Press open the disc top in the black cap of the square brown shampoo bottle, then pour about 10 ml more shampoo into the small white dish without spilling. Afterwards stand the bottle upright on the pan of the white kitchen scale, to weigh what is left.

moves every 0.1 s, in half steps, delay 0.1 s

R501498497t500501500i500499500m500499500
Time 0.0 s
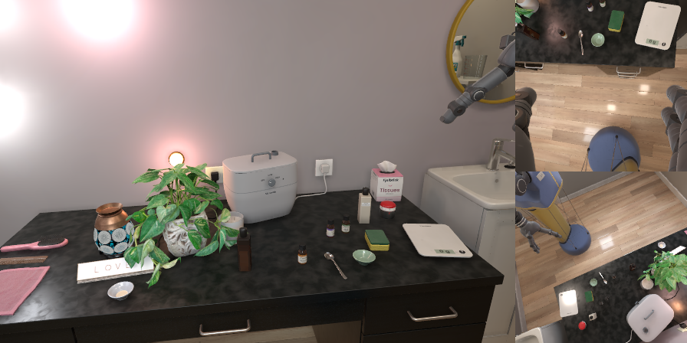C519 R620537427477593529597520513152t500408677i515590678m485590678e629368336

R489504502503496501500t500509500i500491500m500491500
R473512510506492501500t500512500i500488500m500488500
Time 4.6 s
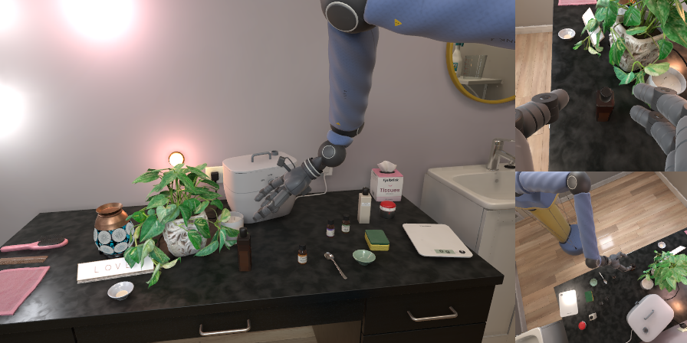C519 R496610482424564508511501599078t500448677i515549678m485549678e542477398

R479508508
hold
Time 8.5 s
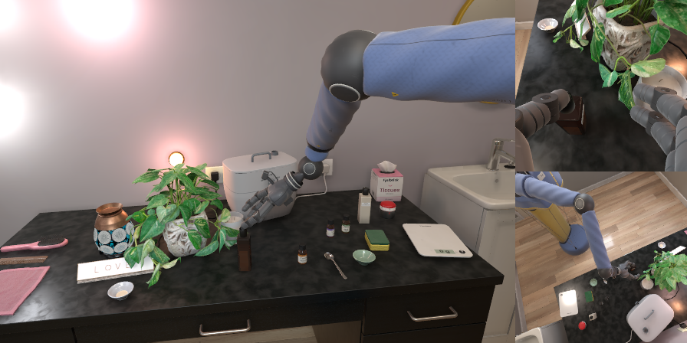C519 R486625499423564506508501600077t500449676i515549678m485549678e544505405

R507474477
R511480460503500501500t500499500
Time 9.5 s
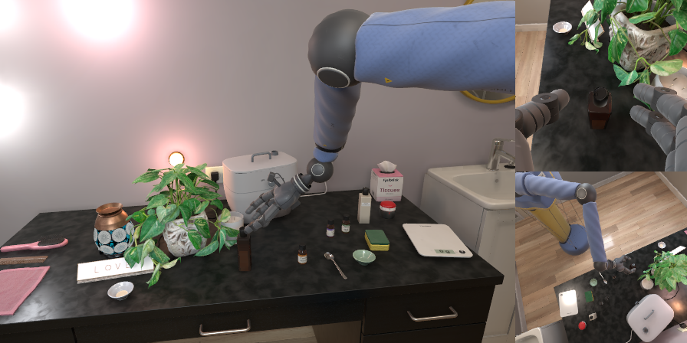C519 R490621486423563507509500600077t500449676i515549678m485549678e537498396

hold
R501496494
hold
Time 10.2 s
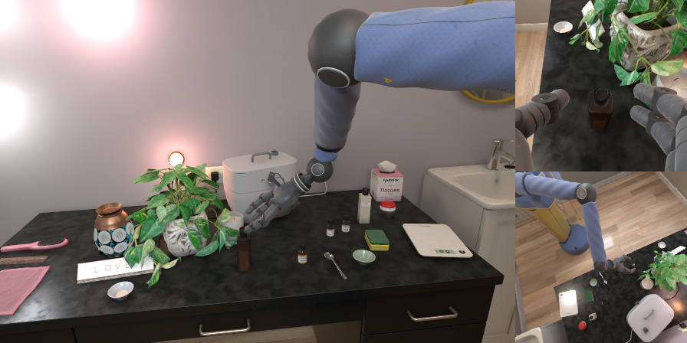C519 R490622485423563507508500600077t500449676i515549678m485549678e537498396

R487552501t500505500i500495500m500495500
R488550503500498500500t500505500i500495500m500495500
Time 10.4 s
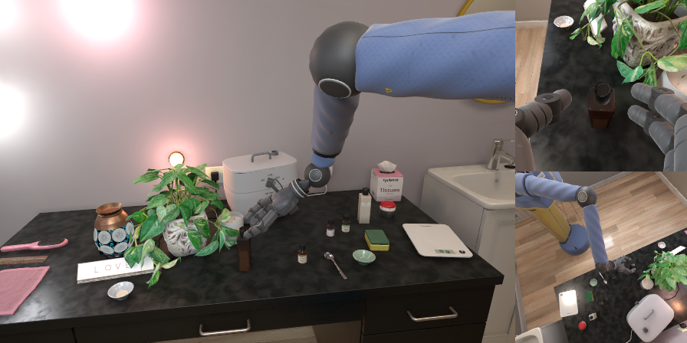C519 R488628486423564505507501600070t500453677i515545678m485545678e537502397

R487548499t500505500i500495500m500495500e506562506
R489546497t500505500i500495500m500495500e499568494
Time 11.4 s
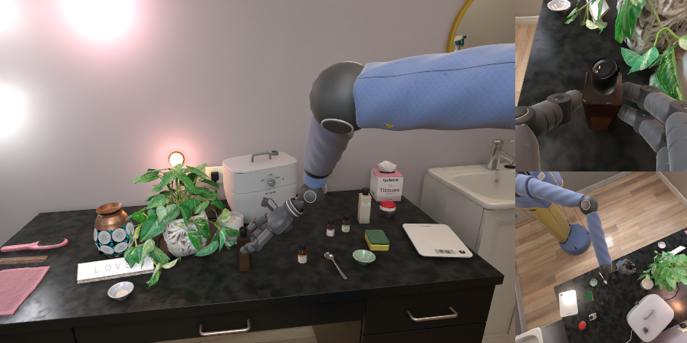C519 R485642486423564504506501600042t500467677i515531678m485531678e538518397

Rt500501500i500495500m500495500
Rt500504499i500497499m500497499
Rt500513496i500491497m500491497
Rt500521492i500486495m500486495
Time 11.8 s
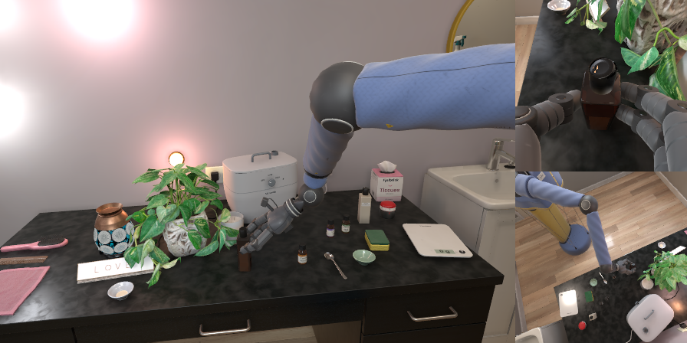C519 R485642486423564504506501600038t500468677i515529678m485529678e538517397

R501492497t500522492i500485495m500485495
R498472497t500522492i500484495m500484495
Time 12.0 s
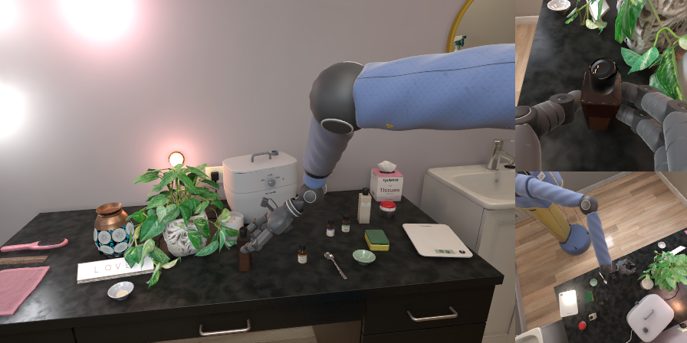C519 R485642486423564504506501600036t500470676i515528678m485529678e538518397

R493450493498502501500t500521493
R469436477492508503500
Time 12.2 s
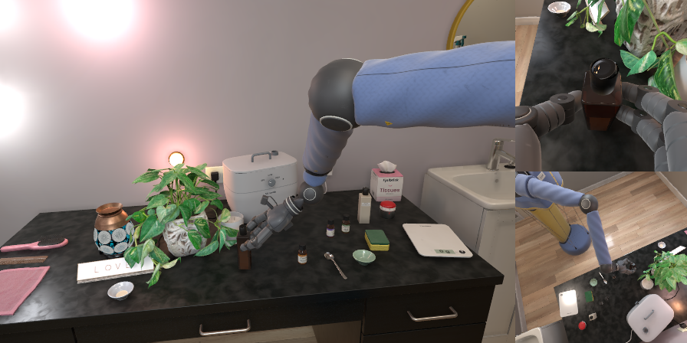C519 R484639486423564505507501600035t500470676i515528678m485529678e537516396

R444436460483516503500e468460461
R423454449478522502500e460480440
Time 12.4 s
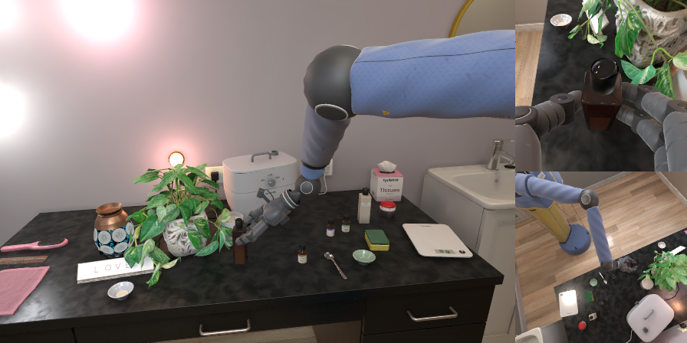C519 R480632483422563505511505599035t500470676i515528678m485529678e535511394

R413480444476524503500e457506430
R412490442474524504500e463504441
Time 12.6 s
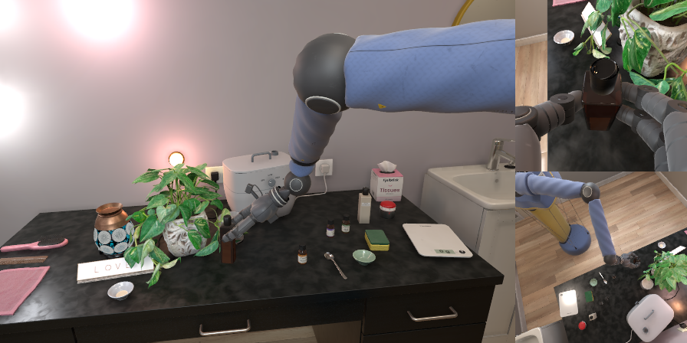C519 R471629477422563506519515597035t500470676i515528678m485529678e530507386

R412488442473524505500
R415490443474526504500
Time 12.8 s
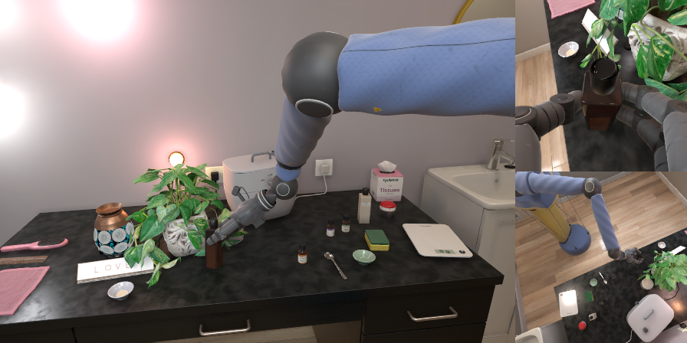C519 R461628471422562507528525593035t500471676i515528678m485529678e525507379

R413488444474526504500e477486455
R409488446474524504500e480500456
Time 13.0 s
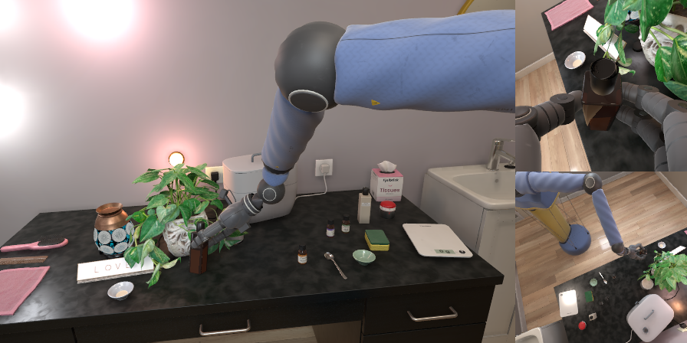C519 R451627465422562508536535586035t500471676i515528678m485529678e522503373

R408494451474524504500e484500467
R405498458476526503500e485508469
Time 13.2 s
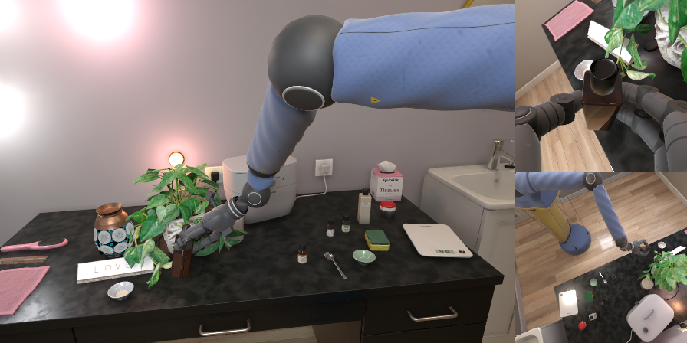C519 R441627460421561509543544579035t500471676i515528678m485529678e520502368

R402494464475526506500e490516476
R404502463474526504500e491530478
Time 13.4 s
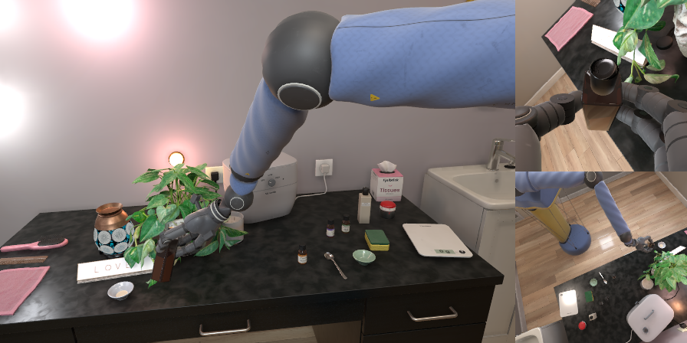C519 R430627456421561510550552570035t500471676i515528678m485529678e518501364

R402496467474526504500e492530484
R402498464477526505500
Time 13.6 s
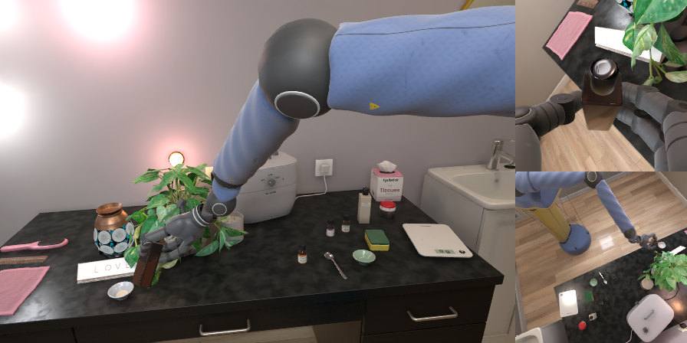C519 R418627452422561512555560558035t500471676i515528678m485529678e517504360

R402498464475526506500e498544489
R403498466474526504500e498560489
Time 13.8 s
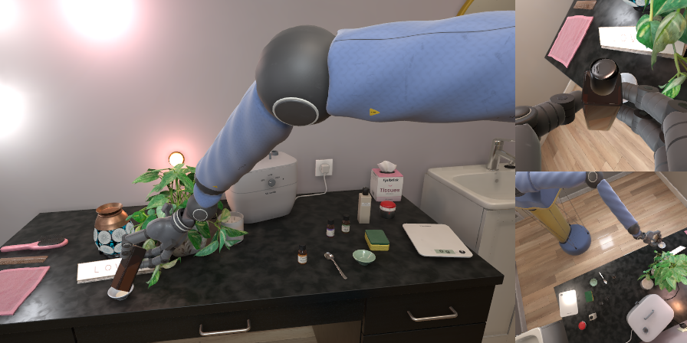C519 R407627449422561514559566547035t500471676i515528678m485529678e516505359

R403504466476524503500e503570498
R413520470475524506500e511588507
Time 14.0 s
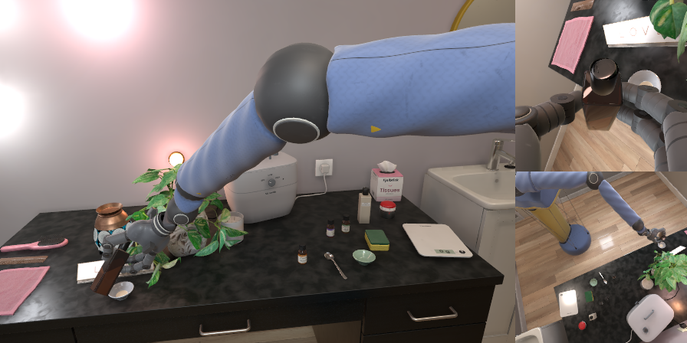C519 R396627446422561515562571534035t500471676i515528678m485529678e515510356

R432540474475524506500e520602516
R460548481482520504500e521596522
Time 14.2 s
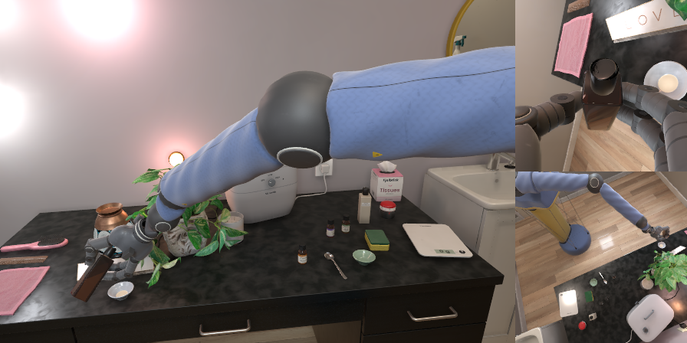C519 R387631443423562516563575520035t500471676i515528678m485529678e516519356

R485546488489512502500
R500526496497506502500
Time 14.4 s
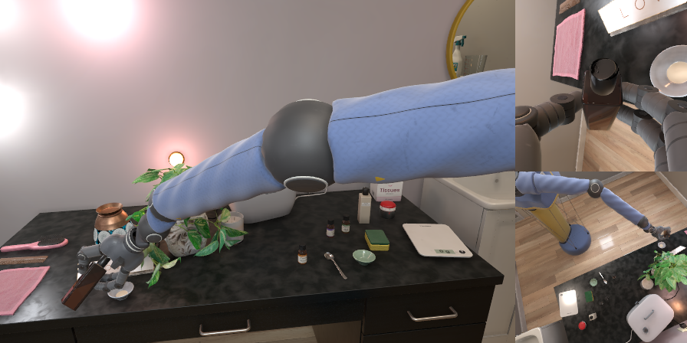C519 R383637441423562517564576511035t500471676i515528678m485529678e517527357

R503504498499502503500
hold
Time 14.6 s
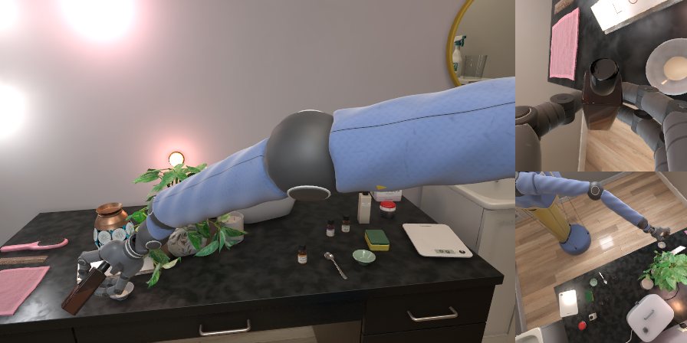C519 R383639441423562517563577509035t500471676i515528678m485529678e518531358

hold
R505500504496502505500
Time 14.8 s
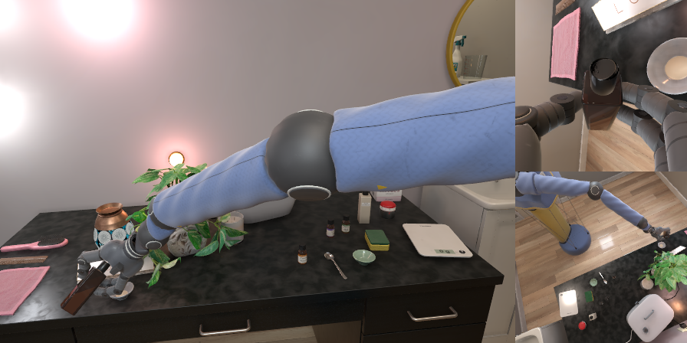C519 R383639441423561517563577509035t500471676i515528678m485529678e518531358

R508504509489506509500e518534529
R510506513483510515500e518542529
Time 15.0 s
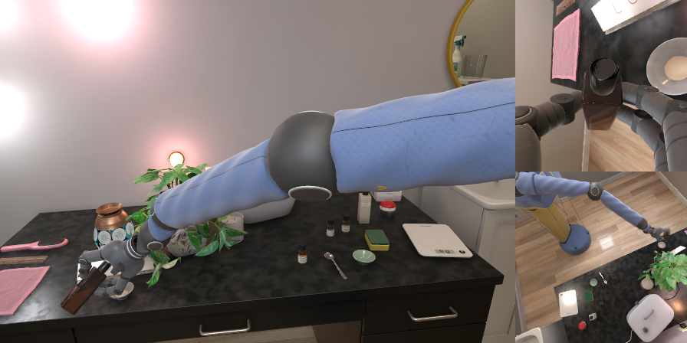C519 R383639442422560517562579506035t500471676i515528678m485529678e519531359

R507508512479512520500e524548530
R505508508479510523500e526554531
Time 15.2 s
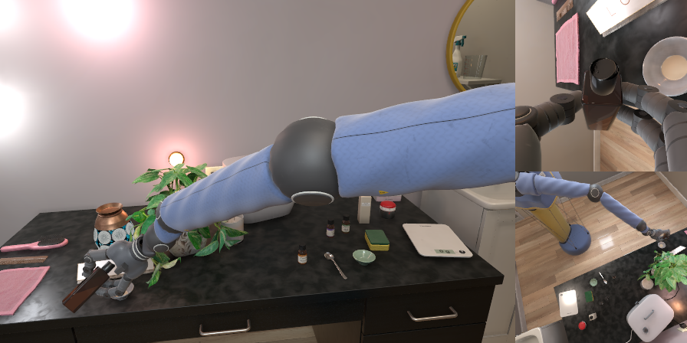C519 R384641444419556516557582498035t500471676i515528678m485529678e520534360

R501506502479510523500e524554527
R502502499479508523500e525550525
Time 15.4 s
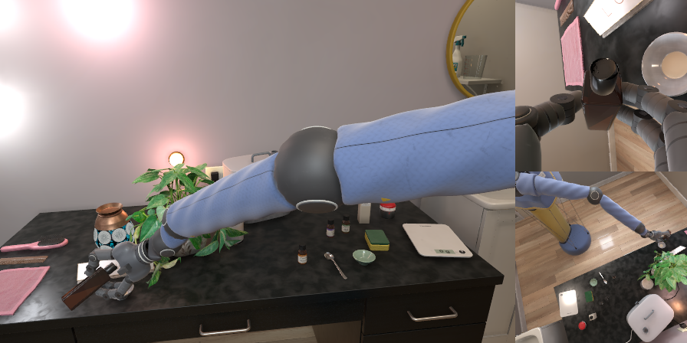C519 R384642445415550515549586489035t500471676i515528678m485529678e521537362

R500494500480508524500
R502494499478506525500e529550527
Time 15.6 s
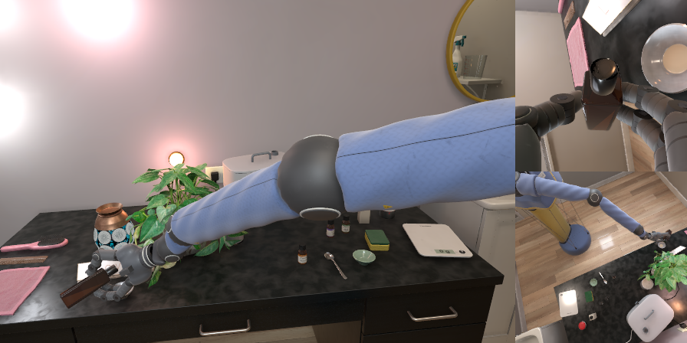C519 R383642446411544514541589480035t500471676i515528678m485529678e522541363

R504492500478504525500e528556522
R506492499478504525500e530556526
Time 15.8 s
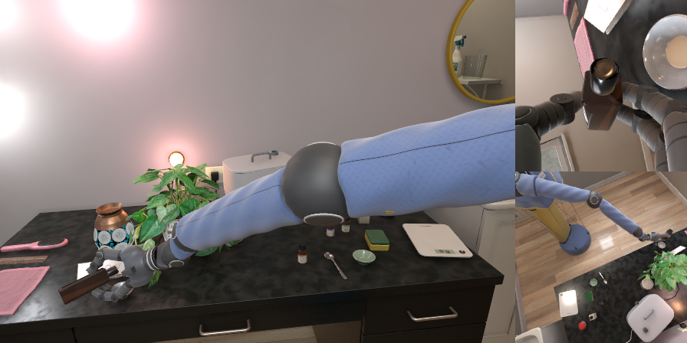C519 R383641446408536512532590472035t500471676i515528678m485529678e524544364

R504494500480504524500e537560533
R506496501481502526500
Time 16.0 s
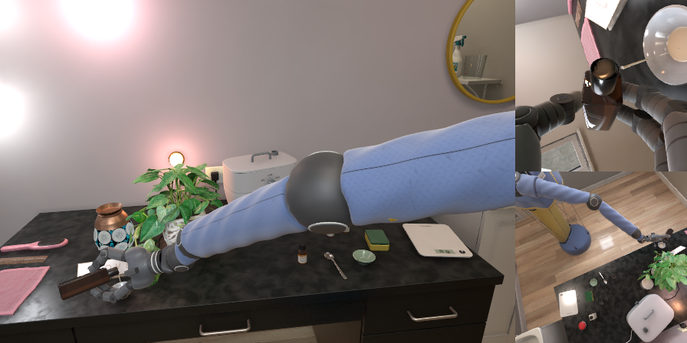C519 R384641446405529511523590463035t500471676i515528678m485529678e525547365

R509496499480502524500e546570540
R510494501488502515500e532554525
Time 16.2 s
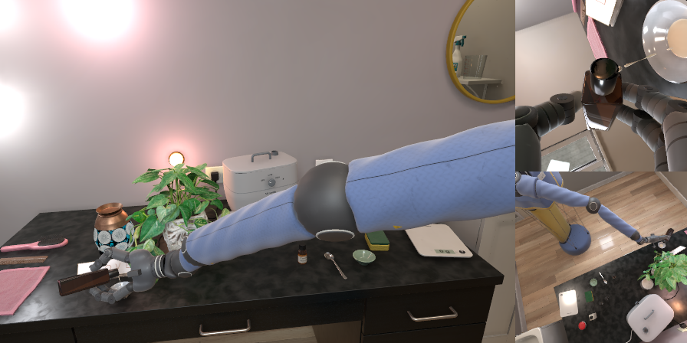C519 R384641447403520510514589457035t500471676i515528678m485529678e529552368

R503494493497500507500
hold
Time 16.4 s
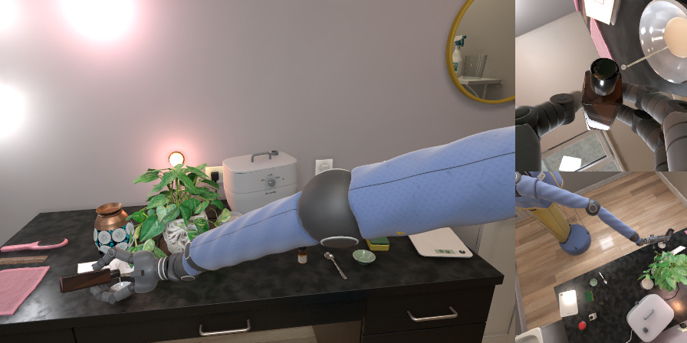C519 R384641447402517509510588453035t500471676i515528678m485529678e530556368

hold
hold
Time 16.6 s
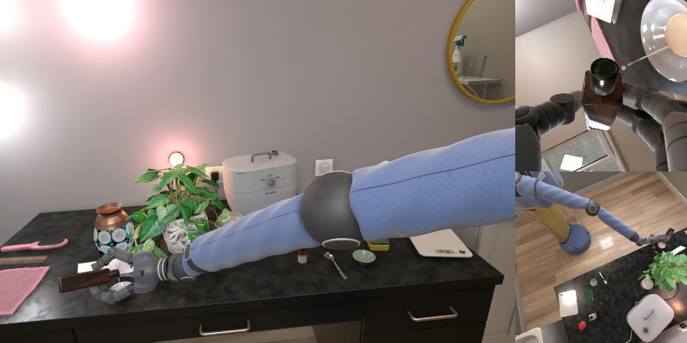C519 R384640447402516509510588453035t500471676i515528678m485529678e531557369

hold
R507494496
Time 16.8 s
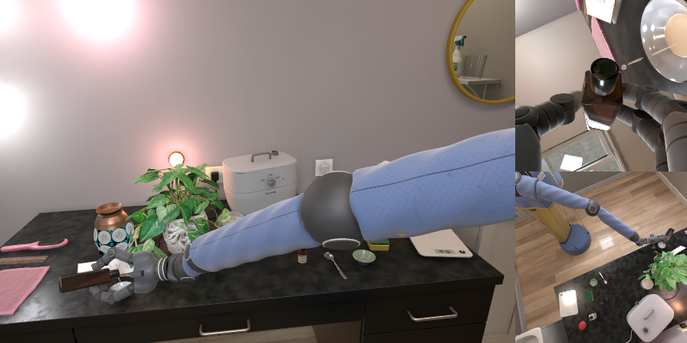C519 R384641447402516509510588453035t500471676i515528678m485529678e531557369

R508492497
hold
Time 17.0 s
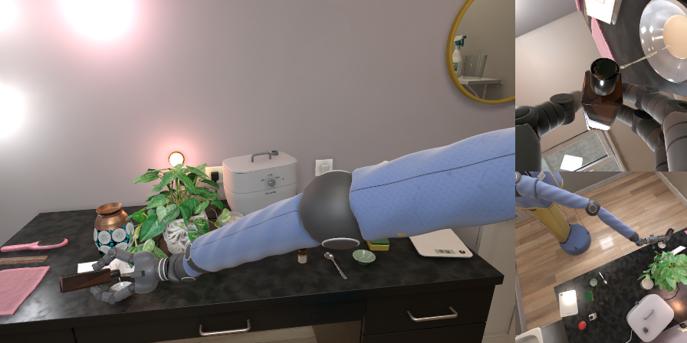C519 R385641447402516509510588453035t500471676i515528678m485529678e531556369

R504492495
hold
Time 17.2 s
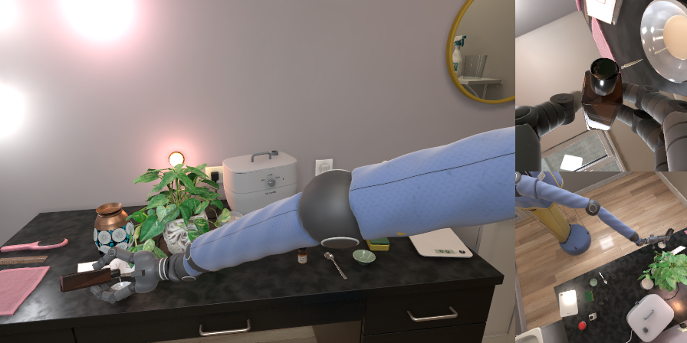C519 R385640447402516509510588453035t500471676i515528678m485529678e531556369

hold
hold
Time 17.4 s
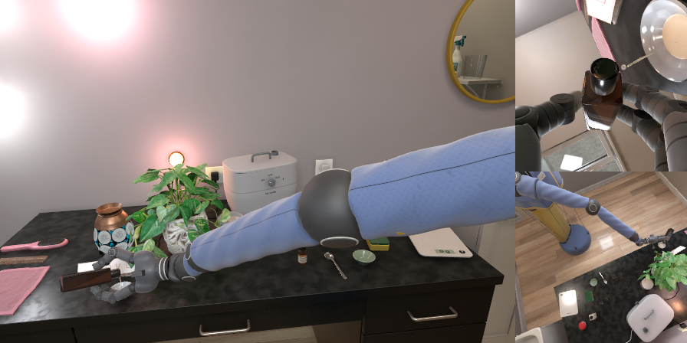C519 R385640447402516509510588453035t500471676i515528678m485529678e530556368

hold
hold
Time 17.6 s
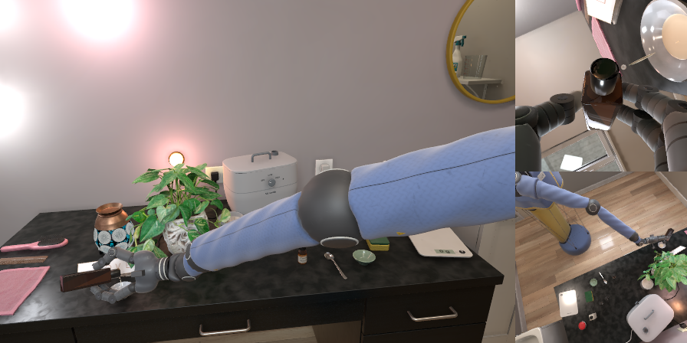C519 R385640447402516509510588453035t500471676i515528678m485529678e530556368

hold
hold
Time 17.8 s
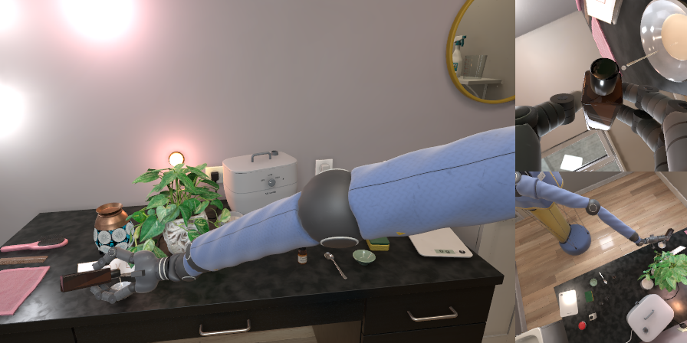C519 R385640447402516509510588453035t500471676i515528678m485529678e530556368

hold
hold
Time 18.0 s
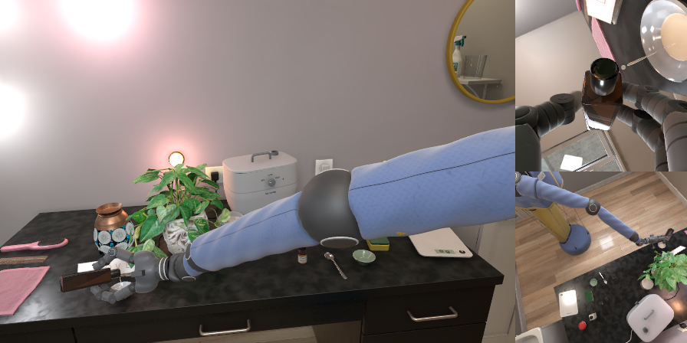C519 R385640447402516509510588453035t500471676i515528678m485529678e530556368

hold
hold
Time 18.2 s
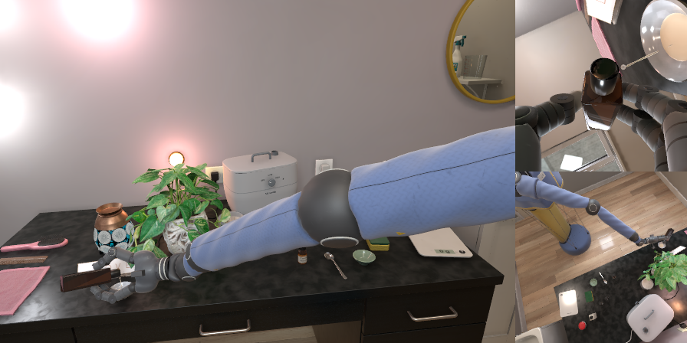C519 R385640447402516509510588453035t500471676i515528678m485529678e530556368

hold
hold
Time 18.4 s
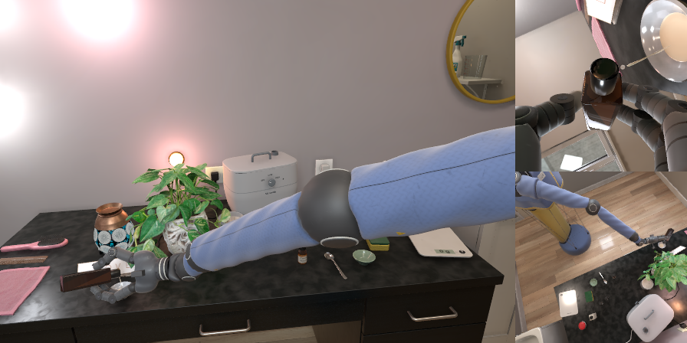C519 R385640447402516509510588453035t500471676i515528678m485529678e530556368

hold
hold
